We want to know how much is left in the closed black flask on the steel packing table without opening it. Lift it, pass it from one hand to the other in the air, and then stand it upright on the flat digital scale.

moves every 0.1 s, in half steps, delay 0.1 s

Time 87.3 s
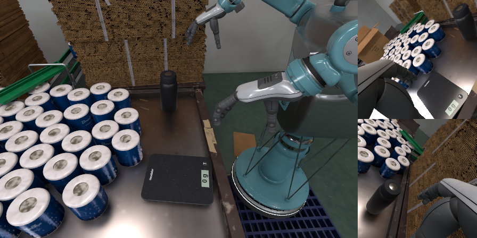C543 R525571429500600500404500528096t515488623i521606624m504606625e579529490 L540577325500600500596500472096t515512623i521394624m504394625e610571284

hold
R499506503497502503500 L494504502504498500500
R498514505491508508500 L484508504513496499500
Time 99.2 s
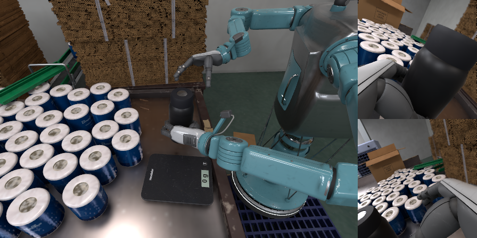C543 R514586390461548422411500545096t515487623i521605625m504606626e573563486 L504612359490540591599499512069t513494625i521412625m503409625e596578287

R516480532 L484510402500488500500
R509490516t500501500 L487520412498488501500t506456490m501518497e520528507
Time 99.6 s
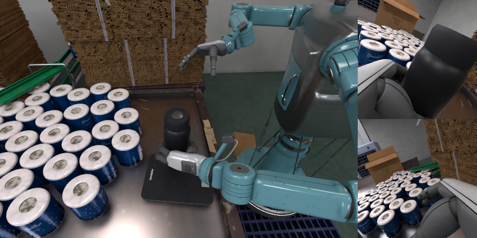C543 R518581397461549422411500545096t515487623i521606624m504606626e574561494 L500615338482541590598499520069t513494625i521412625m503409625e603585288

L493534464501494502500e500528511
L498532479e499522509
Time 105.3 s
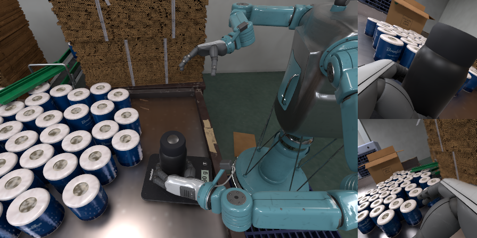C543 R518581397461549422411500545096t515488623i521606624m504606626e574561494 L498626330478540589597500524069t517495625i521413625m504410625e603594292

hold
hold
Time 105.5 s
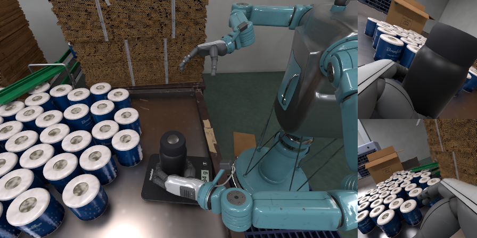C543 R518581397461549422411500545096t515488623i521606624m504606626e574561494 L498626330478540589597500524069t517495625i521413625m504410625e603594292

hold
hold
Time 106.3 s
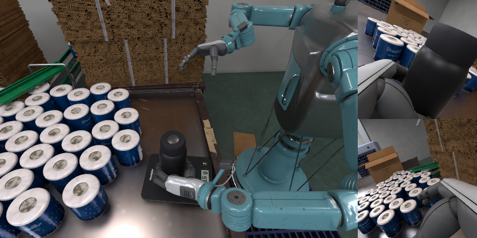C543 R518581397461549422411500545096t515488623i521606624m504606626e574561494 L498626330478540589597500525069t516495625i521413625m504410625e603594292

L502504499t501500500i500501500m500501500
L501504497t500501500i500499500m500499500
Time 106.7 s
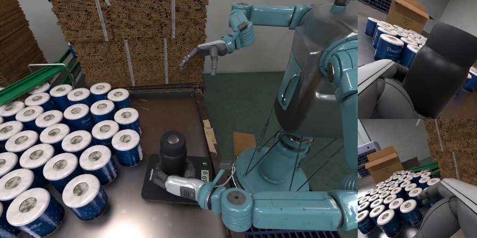C543 R518581397461549422411500545096t515488623i521606624m504606626e574561494 L498626329478540589597500524072t517497624i522411625m505409625e603595292

L507492480t499502500i499498500m500498500
L508482464t499509499i500492500m500492500
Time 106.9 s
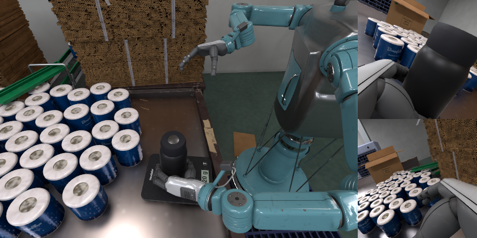C543 R518581397461549422411500545096t515488623i521606624m504606626e574561494 L499626329478540589597500524074t517498624i522410625m505408625e603595292

L512470451t499512499i500489500m500487500
L516460436t499513498i500485498
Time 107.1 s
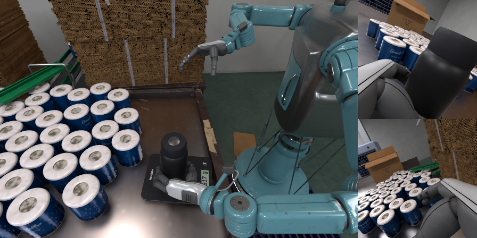C543 R518581397461549422411500545096t515488623i521606624m504606626e574561494 L500625325478540589597500525079t517500624i521407625m504405625e604594292

L519452427t499508499i500491499
L519448422i500497499
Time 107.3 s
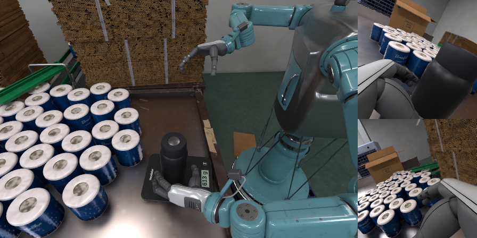C543 R518581397461549422411500545096t515488623i521606624m504606626e574561494 L501621319478540589597500525096t516509623i521397625m504396625e606592291

L518448425e507468486
L515458439t500499500
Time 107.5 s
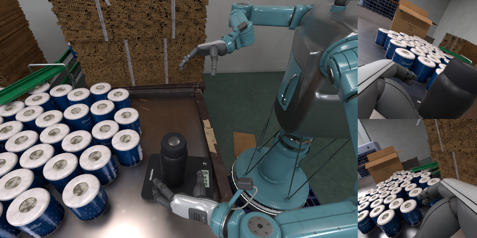C543 R518581397461549422411500545096t515488623i521606624m504606626e574561494 L503615311478540589597500525096t515513623i521394624m504394625e607590289

L512468456
L507482475
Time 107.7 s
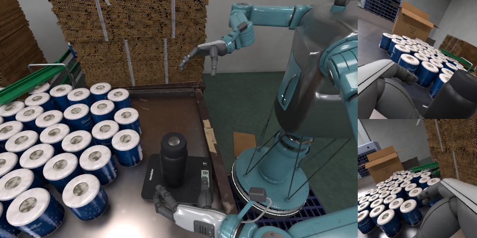C543 R518581397461549422411500545096t515488623i521606624m504606626e574561494 L505611304478540589597500525096t515513623i521398625m504394625e607586288

hold
hold
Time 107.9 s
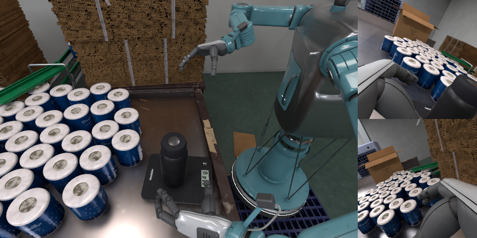C543 R518581397461549422411500545096t515488623i521606624m504606626e574561494 L506608301478540589597500524096t515512623i521399626m504394625e607585288

hold
hold
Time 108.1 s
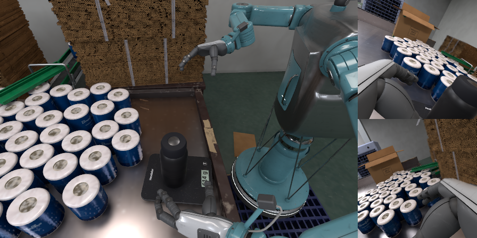C543 R518581397461549422411500545096t515488623i521606624m504606626e574561494 L506608301478540589597500524096t515512623i521399626m504394625e607585288

hold
hold
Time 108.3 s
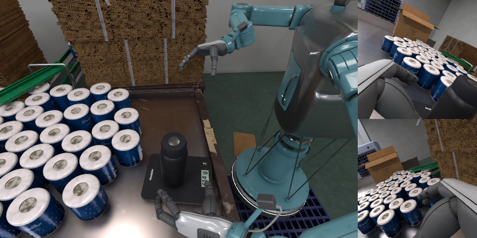C543 R518581397461549422411500545096t515488623i521606624m504606626e574561494 L506608301478540589597500524096t515512623i521399626m504394625e607585288

hold
hold
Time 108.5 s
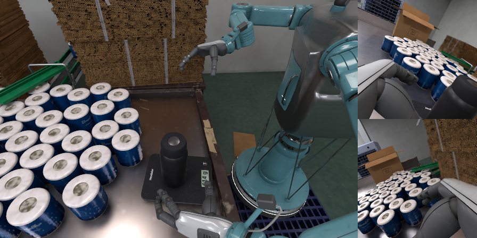C543 R518581397461549422411500545096t515488623i521606624m504606626e574561494 L506608301478540589597500524096t515512623i521399626m504394625e607586288

hold
hold
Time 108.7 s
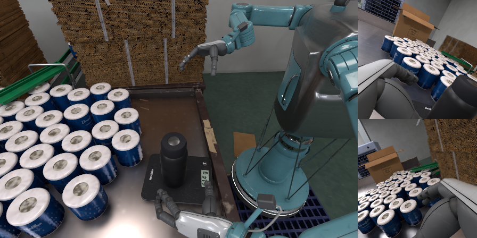C543 R518581397461549422411500545096t515488623i521606624m504606626e574561494 L506608301478540589597500524096t515512623i521399626m504394625e607586288

hold
hold
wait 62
done
